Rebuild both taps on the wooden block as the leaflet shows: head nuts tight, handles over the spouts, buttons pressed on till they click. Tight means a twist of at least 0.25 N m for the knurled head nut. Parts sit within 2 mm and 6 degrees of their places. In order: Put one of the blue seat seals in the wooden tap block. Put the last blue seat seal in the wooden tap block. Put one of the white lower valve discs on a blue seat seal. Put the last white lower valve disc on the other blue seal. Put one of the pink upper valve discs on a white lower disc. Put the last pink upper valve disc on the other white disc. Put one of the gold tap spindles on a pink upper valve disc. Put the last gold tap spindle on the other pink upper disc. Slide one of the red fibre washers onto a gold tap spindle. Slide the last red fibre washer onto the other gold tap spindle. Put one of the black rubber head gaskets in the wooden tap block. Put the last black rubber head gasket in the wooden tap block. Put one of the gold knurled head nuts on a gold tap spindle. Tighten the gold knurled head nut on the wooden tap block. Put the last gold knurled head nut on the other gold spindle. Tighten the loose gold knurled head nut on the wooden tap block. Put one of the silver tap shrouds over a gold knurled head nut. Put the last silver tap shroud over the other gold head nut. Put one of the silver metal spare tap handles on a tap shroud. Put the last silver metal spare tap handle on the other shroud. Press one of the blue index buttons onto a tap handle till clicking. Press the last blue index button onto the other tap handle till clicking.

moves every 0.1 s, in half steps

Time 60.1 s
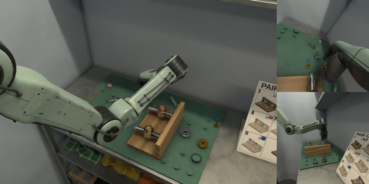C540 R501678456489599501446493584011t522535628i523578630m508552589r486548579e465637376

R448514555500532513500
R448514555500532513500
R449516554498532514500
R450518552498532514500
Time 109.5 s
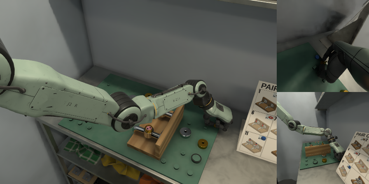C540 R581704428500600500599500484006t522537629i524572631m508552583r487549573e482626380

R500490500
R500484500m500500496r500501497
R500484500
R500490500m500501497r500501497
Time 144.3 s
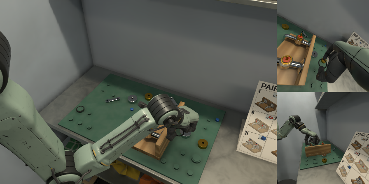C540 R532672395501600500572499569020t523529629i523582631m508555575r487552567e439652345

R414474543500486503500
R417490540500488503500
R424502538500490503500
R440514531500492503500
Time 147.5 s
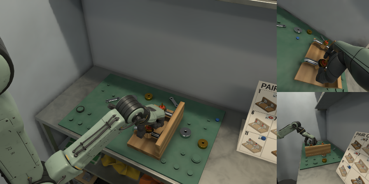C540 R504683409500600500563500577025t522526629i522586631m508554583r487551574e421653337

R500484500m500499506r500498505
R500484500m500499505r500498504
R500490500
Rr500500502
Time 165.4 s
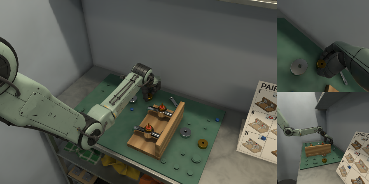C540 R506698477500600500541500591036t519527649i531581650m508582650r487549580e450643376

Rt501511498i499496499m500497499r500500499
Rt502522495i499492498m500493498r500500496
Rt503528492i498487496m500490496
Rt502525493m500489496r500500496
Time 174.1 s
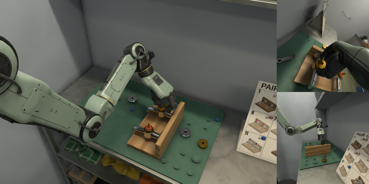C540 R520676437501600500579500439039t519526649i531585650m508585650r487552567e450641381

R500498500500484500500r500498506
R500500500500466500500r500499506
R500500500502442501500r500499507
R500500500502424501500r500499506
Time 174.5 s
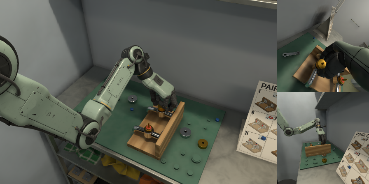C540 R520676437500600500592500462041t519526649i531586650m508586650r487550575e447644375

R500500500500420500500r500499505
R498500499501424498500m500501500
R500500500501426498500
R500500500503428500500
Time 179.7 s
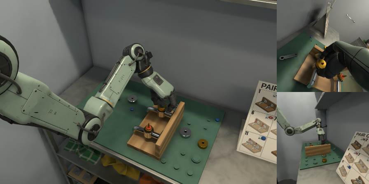C540 R520676437500600500586500449040t519527649i531586650m508585649r487550570e449642379

R498500499500434500500i499500500r500498509
R500500497500422500500m500501501r500499507
R500500497503422500500r500500504
R500500500503424500500r500500502
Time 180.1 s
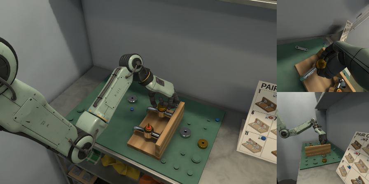C540 R519676437499600500600501505041t519526649i530586650m508586650r487548578e444648367

R500500500501426498500r500500501
R501500498501430498500r500500501
R501500498502432501500
R500500500502434501500
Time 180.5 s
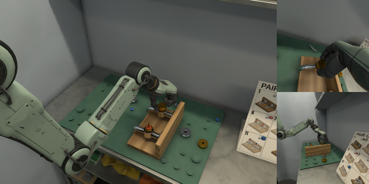C540 R519676437500600500583501556041t519526649i530586650m508586650r487548579e442650358

R500500500503434500500
R501500498503434500500
R501500498502434501500
R500500500502432501500
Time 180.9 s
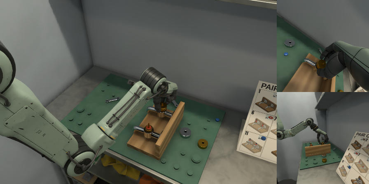C540 R519676437500600500545500589041t519526649i530586650m508586650r487548579e446649357

R502500501502428501500
R503500500499426502500
R503498500499422502500
R501498498500418503500
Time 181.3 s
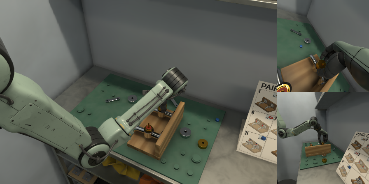C540 R519676437500600500496500600041t519526649i530586650m508586650r487548579e458645361

R500500500500416503500
R502500501499412502500
R502498501499418502500t500504500i500495500m500496500
R500498500500440503500t500502499i500498499m500498499
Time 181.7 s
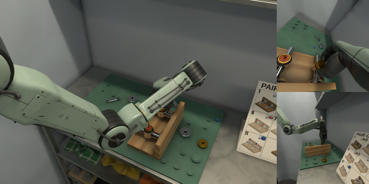C540 R520676437500600500432500573038t519527649i530584650m508584650r487548579e473636371

R498498499499464502500t501510498i500495498m500496498r500500499
R498498499499484502500t501518496i499493498m500493497r500500497
R499498502499502502500t502526493i499489497m500490496r500500496
R499498502499520502500t502527492i499489497m500491497r500500496
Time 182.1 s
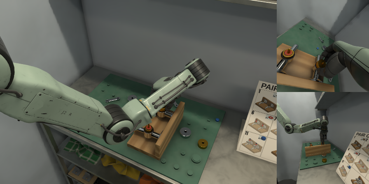C540 R520676437500600500425500566032t519530648i530581649m508581648r487548576e476633373

R499498502500540500500t503526493i499488498m500491498r500500497
R499498502498566499500t502524494i499489498r500500497
R497498500498586499500t502523494i498490498m500492498r500501497
R497500500500590500500t502520495i498491498m500493498r500501497
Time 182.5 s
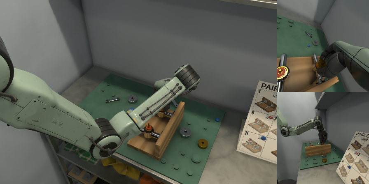C540 R520676437500600499471500596032t519530648i531581650m508581649r487549572e466641366

R499500502500586500500t502517496i499493498m500494498r500501497
R499500502500582500500t503515497i499494499m500495499r500501497
R499500502501580498500t502513497m500496499
R499500502501576498500t502512498i499495499m500497499r500501498
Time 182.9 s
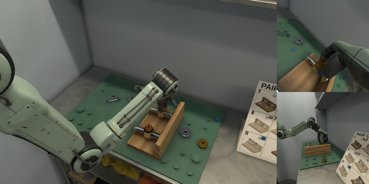C540 R520676437499600500531500595033t519529649i531581650m508581649r487550568e452647359

R499500502500572500500t502511498i499496499r500502499
R499500502500570500500
R499500502498568499500t503510498
R499500502498566499500
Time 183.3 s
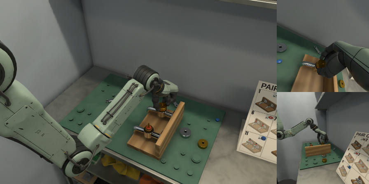C540 R520676437499600500570501571033t519529649i530582650m508582649r487552568e444650357

R499500502500568497500
R499500502501570498500
R499500502500570500500t502511498i500495499
R499500502499572502500
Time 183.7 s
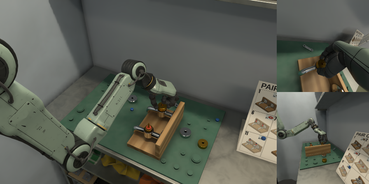C540 R520676437500600501598500520033t520530649i531582650m508582649r487552568e442649361

R499500502498574499500
R499500502498578499500
R500500500499582502500
R500500500499580502500t501507498i499496499m500497499
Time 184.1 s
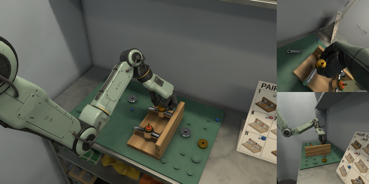C540 R519676437500600501592501462033t520530649i531582650m508582649r487552568e446645372

R499500502498564499500t500502500i500499500m500499500
R500498500498542499500t500499500i500501500m500501500
R500498500499520502500
R500500500499506502500t500499500i500501500m500501500
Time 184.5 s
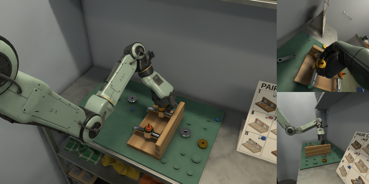C540 R519676437500600500579500439036t519528649i531584650m508584649r487552568e450641381

Ri500501500m500501500
Rt500498500i500502500m500502500
R500500500500496500500
R500500500500484500500r500499501
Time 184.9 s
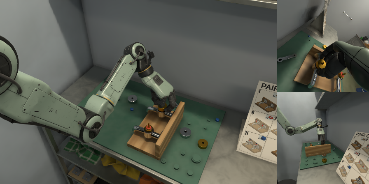C540 R519676437500600500581500441040t519527649i531586650m508586649r487552568e450641381

R500500500500466500500r500498505
R500500500500442500500r500499506
R498500499501424498500i499500500r500499507
R500500497503422500500r500499506
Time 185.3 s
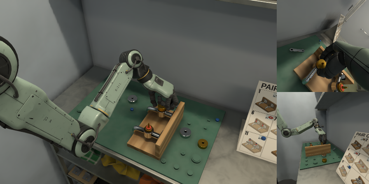C540 R519676437500600500599500484040t519526649i531586650m508586649r487550575e445646371

R501500498502424501500r500498505
R500500500501426498500
R500500500501430498500
R500500500503430500500r500500501
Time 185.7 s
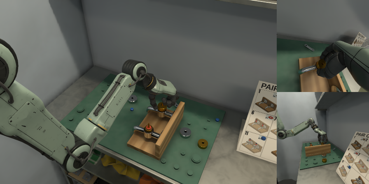C540 R519676437500600499594500533040t519526649i530586650m508586649r487548579e442649360

R501500498502432501500
R501500498502434501500
R501500498502434501500
R501500498503434500500
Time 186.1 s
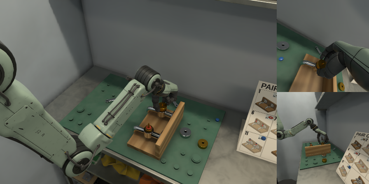C540 R519676437500600500560500580040t519526649i530586650m508586649r487548580e444650357

R500500500502434501500
R500500500502430501500
R502500501502426501500
R503500500499424502500
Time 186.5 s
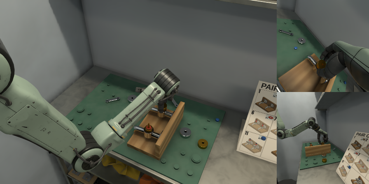C540 R519676437500600500517500599040t519526649i530586650m508586649r487548580e453647359

R503498500499420502500
R500498500500418503500
R500500500500414503500
R500500500499412502500t500501500i500498500m500499500
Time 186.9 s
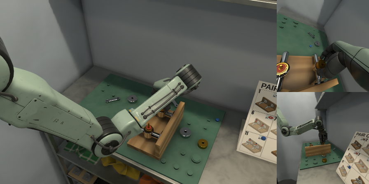C540 R519677437500600500447500585041t519526649i530586650m508586649r487548580e468640367

R500498500499430502500i500495500m500496500
R500498500499454502500i500495500m500496500
R500498500499478502500t500502500i500499500m500501500
Rt500508498i500498499m500500499r500500499
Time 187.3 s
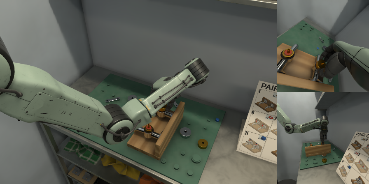C540 R520676437500600500425500566037t519526649i530582650m508584649r487548580e476633373

R500500500499512502500t501516496i499494498m499496498r500500497
R500500500500530500500t502523494i499491497m499491497r500500496
R497500500500556500500t502522495i499490498r500500496
R497498500500580500500t503522495m500492498r500500497
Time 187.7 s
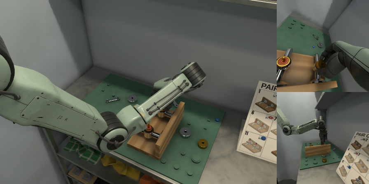C540 R520677437499600499442500582032t519529648i531581649m508581648r487548576e471637369

R499498502500588500500i499490498r500500497
R499500502501586498500t503520495r500500497
R499500502501584498500t503517496i499492498m500493498r500501497
R499500502500580500500t503516496i499493498m500495498r500501497
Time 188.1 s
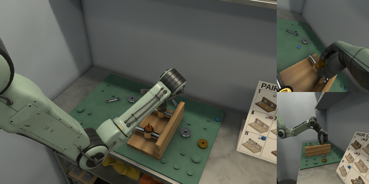C540 R520676437499600500512500599032t519530648i531581650m508582649r487549571e456646361

R499500502500576500500t503514497i499494498m500495499r500501497
R499500502500572497500
R497500500500570497500t503513497r500501498
R499500502501568498500r500502499
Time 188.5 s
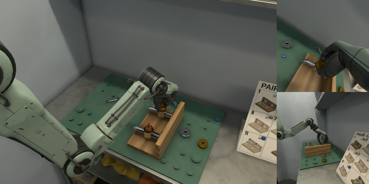C540 R520676437499600500562500578033t519530648i531581649m508582649r487550568e446649357

R499500502500566500500
R499500502498566499500t503514497r500501499
R499500502498568499500
R499498502498570499500t503515497i499493499m500494498
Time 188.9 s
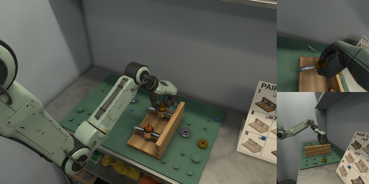C540 R520676437500600501593500538033t519530648i531581649m508582649r487552567e442650358

R499500502500570500500
R499500502500572500500
R499500502497576500500
R499500502497580500500
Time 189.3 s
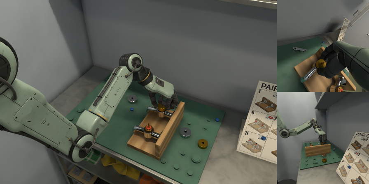C540 R520676437500600501598500482033t519530648i531581650m508582649r487552567e444647367

R499500502499582502500t502511497i498494498m500495498
R499498502499570502500t501505499i499497499m500498499
R500498500497550500500t500499500i501500500m500499500
R500498500498528499500i501500500m500501500
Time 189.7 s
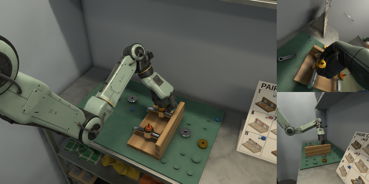C540 R520676437501600501580500440035t519528648i532582650m508583649r487552567e449642379

Ri500501500
Rt501500500i499501500m500501500
R500500500499500502500t500498500i500502500m500502500
Rt500498500i500502500
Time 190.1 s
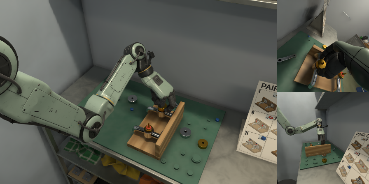C540 R520676437500600500579500439038t519527648i531584650m509585649r487552567e450641381

Ri500502500m500501500
R500500500500490500500i500502500r500498505
R500500500500474500500r500497508
R498500499500452500500r500497508
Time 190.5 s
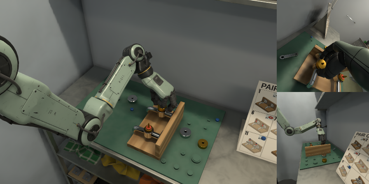C540 R520676437500600500587500451041t519526648i531586650m509586649r487549573e449642379

R498500499502430501500i499500500r500499507
R500500497502420501500
R501500498501422498500r500500503
R500500500501426498500
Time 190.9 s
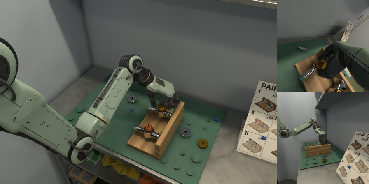C540 R519676437500600500600500508041t519526648i530586650m509586649r487548579e444648366

R500500500501428498500
R500500500503430500500
R501500498503432500500
R501500498503434500500
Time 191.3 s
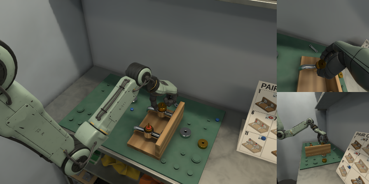C540 R519676437500600500582500558041t519526648i530586650m509586649r487548579e442650358

R500500500502434501500
R500500500502434501500
R501500498502434501500
R501500498502430501500
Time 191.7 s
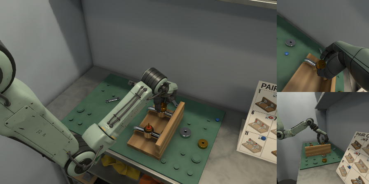C540 R519676437500600500543500590041t519526648i530586650m509586649r487548579e447649357

R501500498500428500500
R500500500499426502500
R502500501500422503500
R503500500500418503500
